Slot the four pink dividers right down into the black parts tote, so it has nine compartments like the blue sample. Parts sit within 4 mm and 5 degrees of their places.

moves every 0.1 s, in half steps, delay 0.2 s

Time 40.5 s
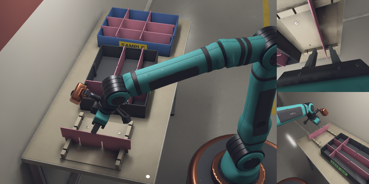C544 R457758468463592509477500403039

hold
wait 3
R497522502
R489548505
R480572506
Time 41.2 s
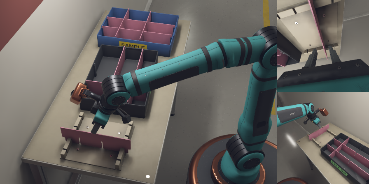C544 R457758468463592509477500403039

R474578508
R478572507
R480558506
R486538505
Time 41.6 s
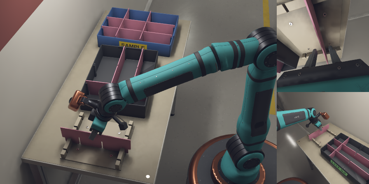C544 R453772469463592509477500403039

R492522503
R497510502
hold
hold
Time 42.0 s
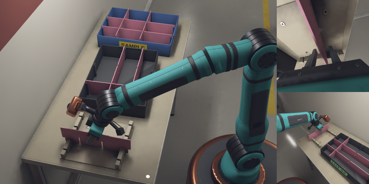C544 R450777469463592509477500403039

R503498501500500500461
hold
hold
hold
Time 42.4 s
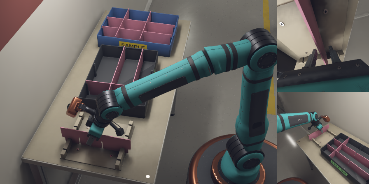C544 R450777469463592509477500403018

hold
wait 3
R501474502
R501446502
R502406503500502500500
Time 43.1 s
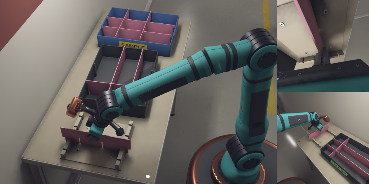C544 R450777469463592509477500403002

R505382511500508500500
R511374534500526500500
R518386563500548500500
R525414587500568500500
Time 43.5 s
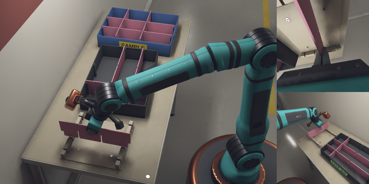C544 R451762470463592510475500403002

R530442601500580500500
R534468607502586499500
R535484609502588499500
R535494609502588499500
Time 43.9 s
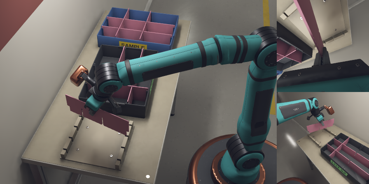C544 R455749484469593522440499420002

R537502608502588499500
R537504608502588499500
R539506607502588499500
R538506605502588499500
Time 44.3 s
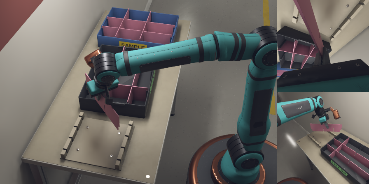C544 R461748502484593534408499460002

R538508602502588499500
R538508602501588497500
R537508601501588497500
R537508601501588497500
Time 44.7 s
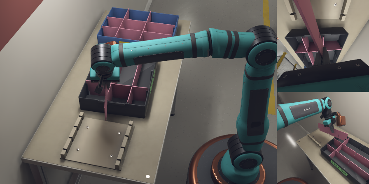C544 R467749520503593537401499511002

R538508598501588497500
R538506598501588497500
R536508596501588497500
R534506596502588499500
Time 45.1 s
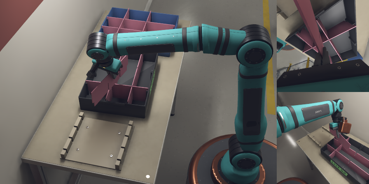C544 R473750536522593530419500558002

R534508596502588499500
R533506594502588499500
R531506592499586498500
R529506585499580498500
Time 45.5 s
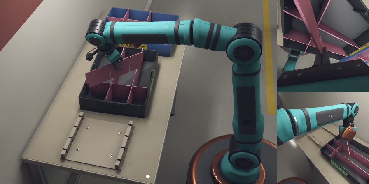C544 R479752552534593516459500591002

R525504575499570498500
R521502559500556500500
R514502541500540500500
R509500523502522499500
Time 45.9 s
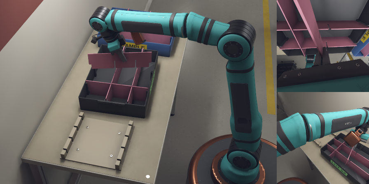C544 R483753567538592498504501600002

R504498509502510499500
hold
hold
hold
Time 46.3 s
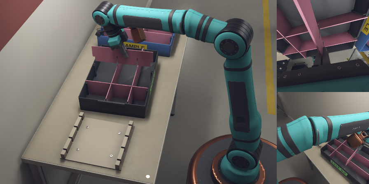C544 R484753571538592493518500598002

hold
hold
R502498496
R501498494
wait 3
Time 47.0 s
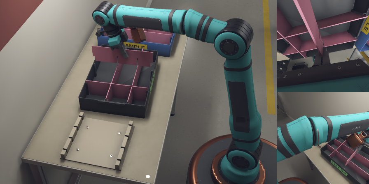C544 R484753571538592493518500598002

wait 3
R501506497501500504500
R501514497500500507500
R501528497501500509500
R501536497503500508500
R501544497502500506500
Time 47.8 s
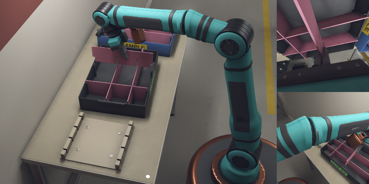C544 R484755571536593493518500598002

R501544497
R502536499
R502528499
R506516498
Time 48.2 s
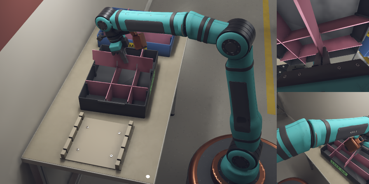C544 R484763570533594494518500598002

R508508497501500497500
R508506497499500496500
R503510498499500491500
R502516499
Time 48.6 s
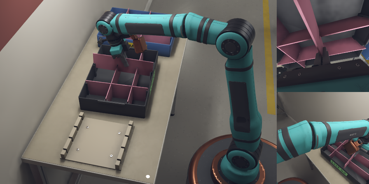C544 R485766570533594494518500598002

R501524497
R501530497501500497500
R501536497
R500538500
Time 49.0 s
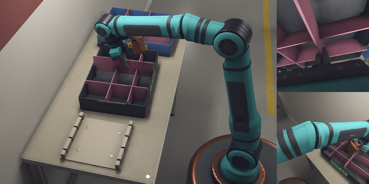C544 R485769570537593493518500598002

R500536500
R502528499
R502520499
R502510499
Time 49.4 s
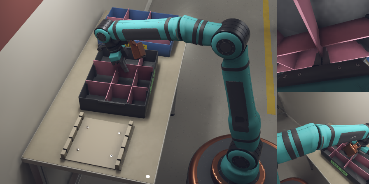C544 R484776570538592493518500598002

hold
hold
R502500499500500500514
hold
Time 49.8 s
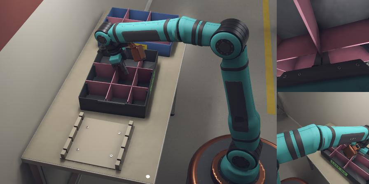C544 R484778570538592493518500598002

hold
hold
R502492496500500500507
R501472497
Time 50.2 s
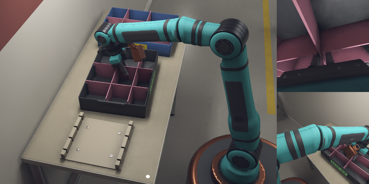C544 R484778571538592493518500598016

R502448499500500500511
R503416498501500504500
R507396495502500506505
R515394490507500517500
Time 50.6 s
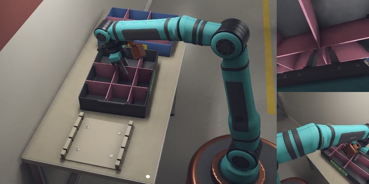C544 R484771570537592493518500598034

R524402486509500528500
R533418480512500535500
R536432478511498538500
R533448477514498539500
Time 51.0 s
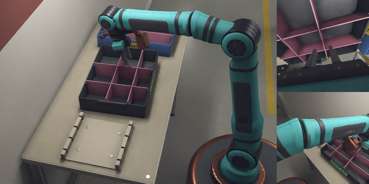C544 R488755569525597497518498598039

R531454479514498539500
R530458480513500537500
R528462481511500534500
R521470485508500526500
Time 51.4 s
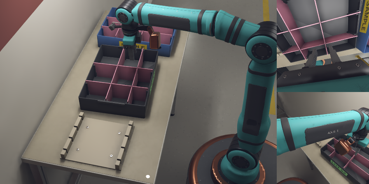C544 R493747565503600506518494598039

R518478490506500520500
R511486495
hold
hold
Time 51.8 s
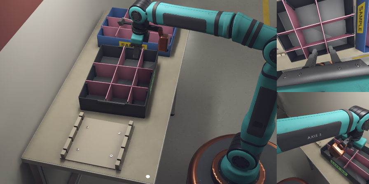C544 R496743563490599510519492598039

hold
hold
hold
hold
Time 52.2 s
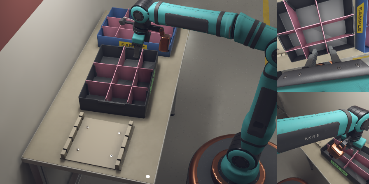C544 R496743563489599510519492598039

hold
hold
hold
hold
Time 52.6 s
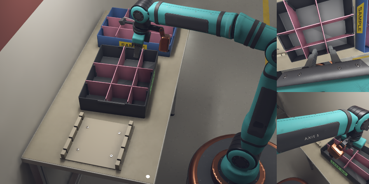C544 R496743563489599510519492598039

done
